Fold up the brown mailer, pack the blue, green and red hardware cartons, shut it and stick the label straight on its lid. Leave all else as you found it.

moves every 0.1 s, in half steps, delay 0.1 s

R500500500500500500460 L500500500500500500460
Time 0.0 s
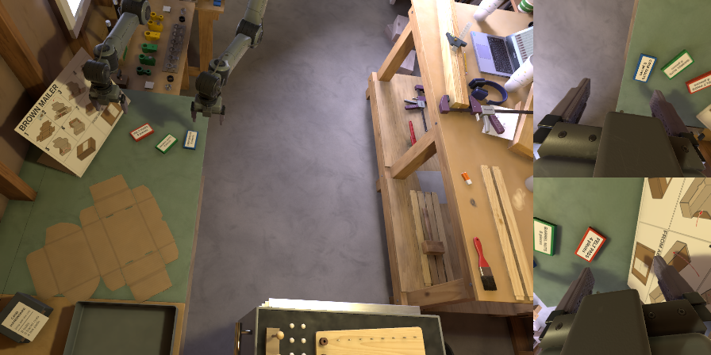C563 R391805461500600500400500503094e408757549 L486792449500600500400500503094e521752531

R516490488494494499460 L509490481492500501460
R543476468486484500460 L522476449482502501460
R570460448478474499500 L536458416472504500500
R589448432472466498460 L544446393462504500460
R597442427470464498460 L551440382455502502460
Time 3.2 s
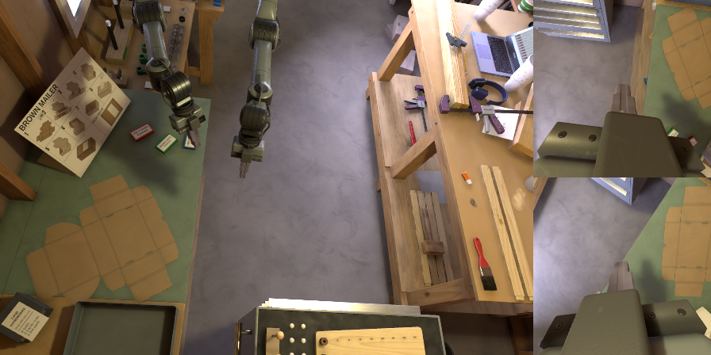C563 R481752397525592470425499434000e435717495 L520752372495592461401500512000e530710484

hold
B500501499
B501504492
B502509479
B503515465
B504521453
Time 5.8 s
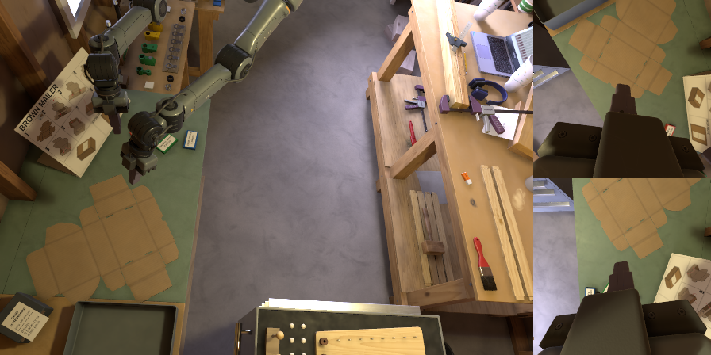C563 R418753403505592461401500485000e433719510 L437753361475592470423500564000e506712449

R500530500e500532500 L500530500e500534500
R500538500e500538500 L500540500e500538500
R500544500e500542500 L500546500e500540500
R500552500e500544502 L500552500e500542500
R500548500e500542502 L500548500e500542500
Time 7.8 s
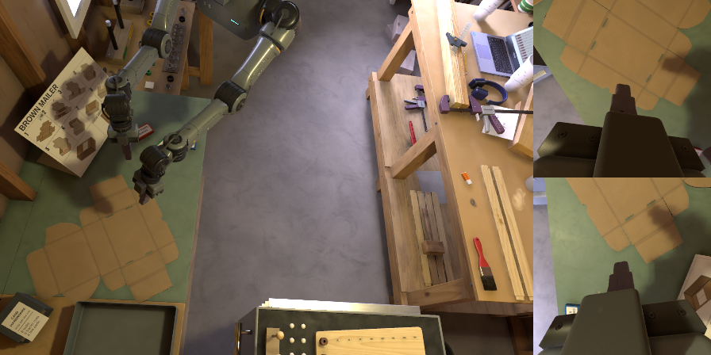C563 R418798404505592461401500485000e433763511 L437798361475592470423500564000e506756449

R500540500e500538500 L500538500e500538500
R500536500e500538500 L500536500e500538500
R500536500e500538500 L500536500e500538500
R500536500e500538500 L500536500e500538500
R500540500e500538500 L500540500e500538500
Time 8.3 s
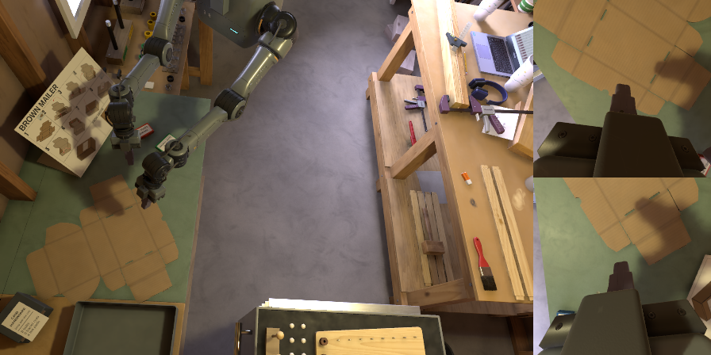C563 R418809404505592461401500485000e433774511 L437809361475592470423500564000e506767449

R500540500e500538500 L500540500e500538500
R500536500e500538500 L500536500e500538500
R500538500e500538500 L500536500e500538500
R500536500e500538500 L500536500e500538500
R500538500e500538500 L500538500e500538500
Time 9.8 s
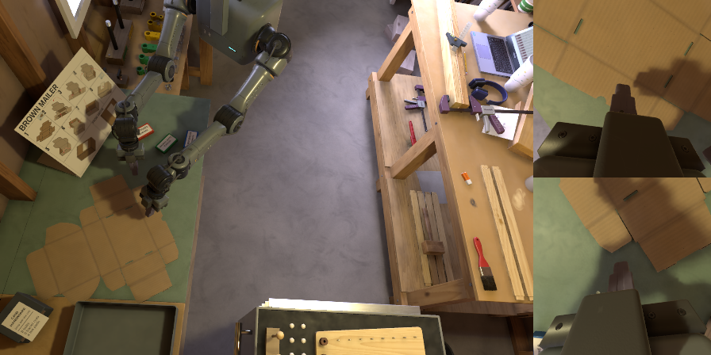C563 R418829403505592461401500485000e433794510 L437830361475592470423500564000e506787449

L500556502
L500544502
L502538502
L505532507
L516528516502500498500
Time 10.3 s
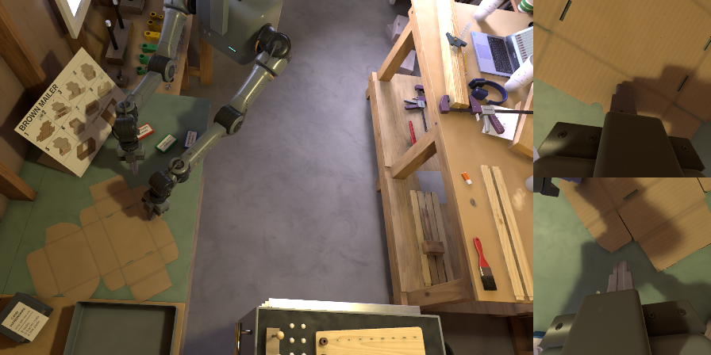C563 R418829403505592461401500485000e433794510 L437841361474592469423500564000e507789450

L527528526
L540528542
R505508507 L553528552
R505522509 L555528554
R503534507 L549528550
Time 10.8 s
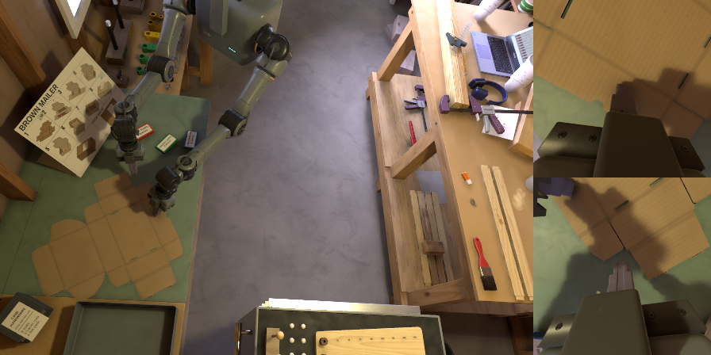C563 R418830403505592461401500485000e432794511 L444841368473591468423500564000e514806459

R501538506 L540528542
R503532507 L532528533
R503520507 L521528525
L514528518
hold
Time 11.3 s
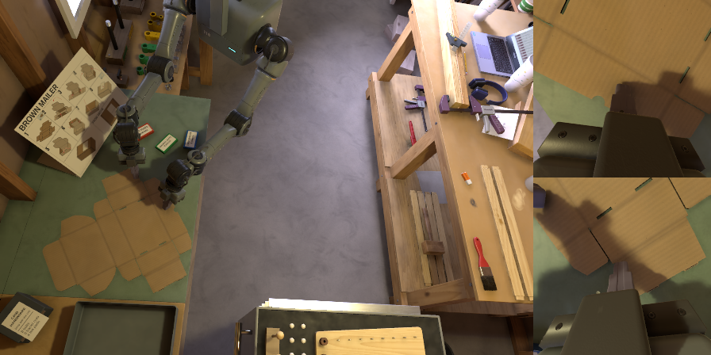C563 R418836403505592461401500485000e432796512 L450841374473591468423500564000e517811463

hold
hold
R505504507
R505506509
R506506511
hold
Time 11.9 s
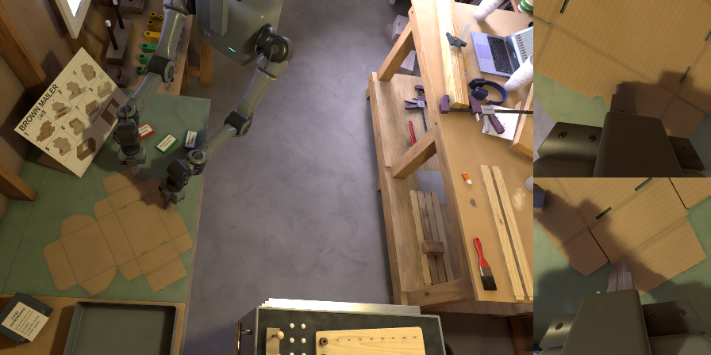C563 R418837404505592461401500485000e432797512 L450841374474591469423500564000e516811463

hold
R503504507 L510524514
L508508513
R501504508 L505492507
R486506510 L488488484
R470506510 L470490459
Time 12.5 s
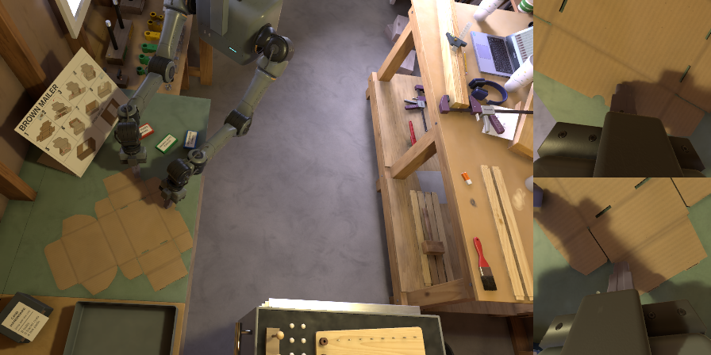C563 R418838405505592461401500485000e432797513 L451840374475592470423500564000e515809461

R471510508 L468498455
R485518508 L476506468
R499526508 L492522489500498500500
R501524504 L504530503
L514526514500498500500
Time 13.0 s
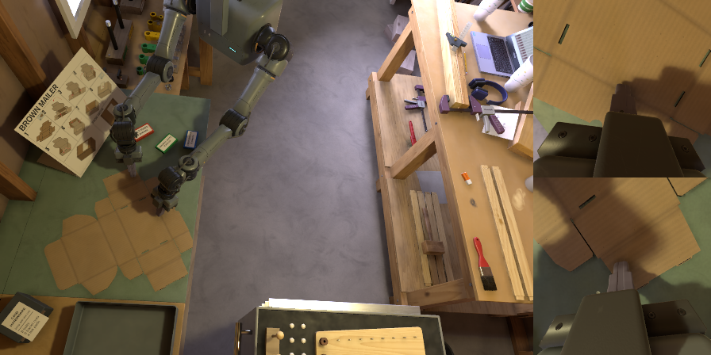C563 R413841407505592461401500485000e430799514 L445841366475592470423500563000e512801455

R500514502 L525528524
L532528533502496498500
R505514507 L539528540503494496500
L542528546505492497500
L541528552505492497500
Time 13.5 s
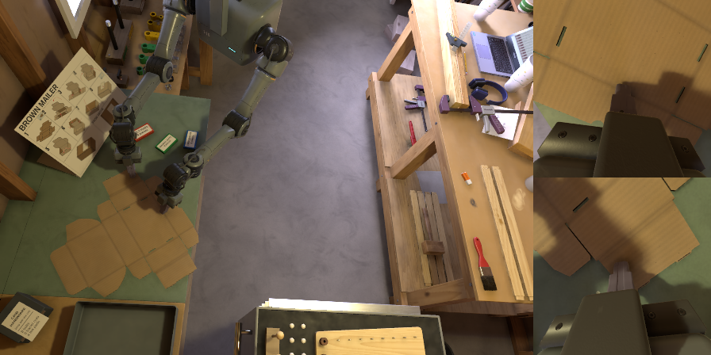C563 R413841406505592461401499485000e430799514 L450841370475591467420500560000e517811462

L544528561505490495500
L547528569507488495500
L545528579507488497500
L542528587507488497500
L535528594507486497500
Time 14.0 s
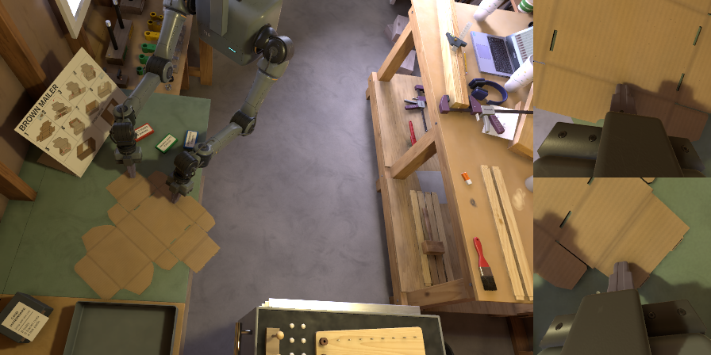C563 R413841406505592461401499485000e430799514 L460841384478591464414500552000e526822473

L528528597507486497500
L522528600507486495500
L514528597507486497500
L507528592507488497500
L500528587507490497500
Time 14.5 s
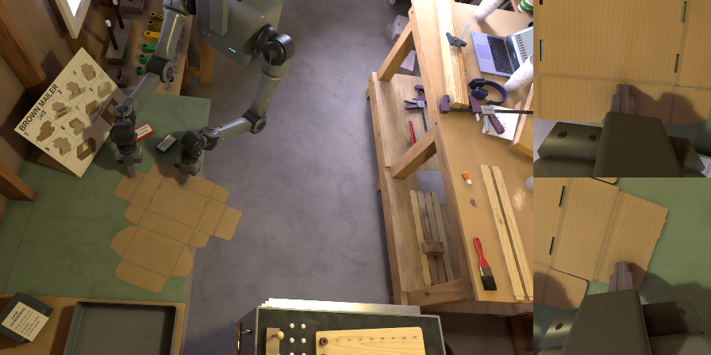C563 R413841406505592461401499485000e430799514 L465841405484591461408500539000e539829480

L495528578508490497500
L492528570508492499500
L491528563506494499500
L490528555506496499500
L491528547506496499500
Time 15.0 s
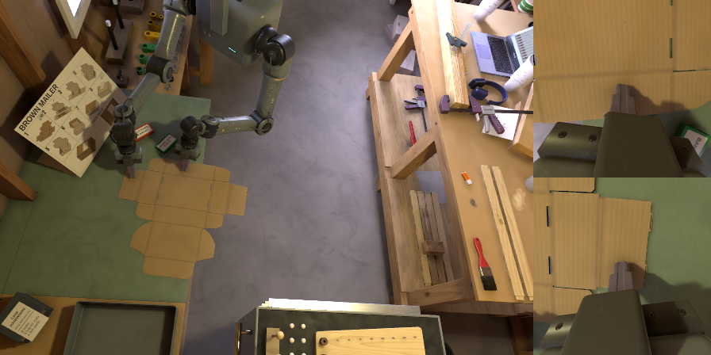C563 R413841406505592461401499485000e430799515 L463841419487591460405500531000e544829479

L491528545
L495528536506498499500
hold
hold
hold
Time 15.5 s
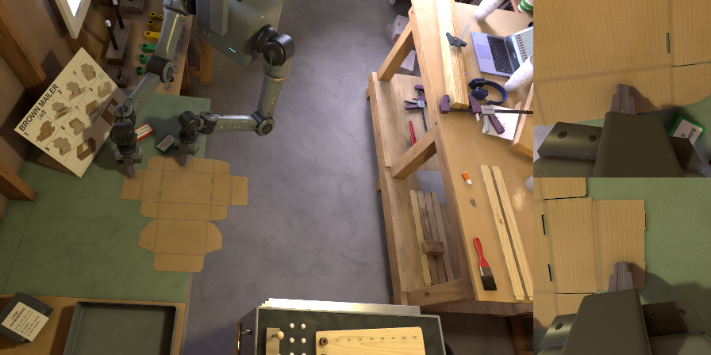C563 R413841406505592461401499485000e430799515 L462841423489591461404501528000e544828479

L496528528
L491528537
L490528541
L490528541
L493528533
hold
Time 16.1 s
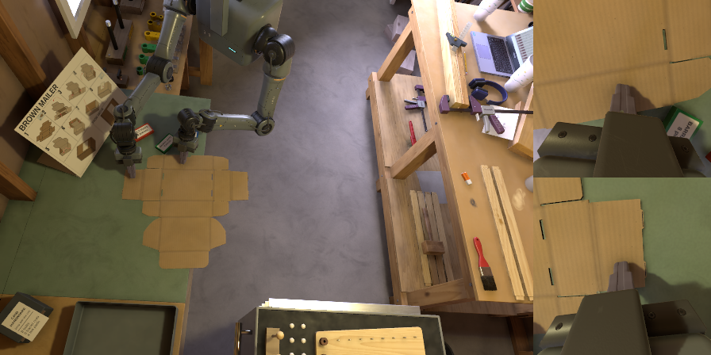C563 R413841406505592461401499485000e430799515 L461841427489591461404500528000e544828478

hold
L499494522
L499464520501502504500
L501448504488502525500
R503514507502500498500 L507454491473502545500
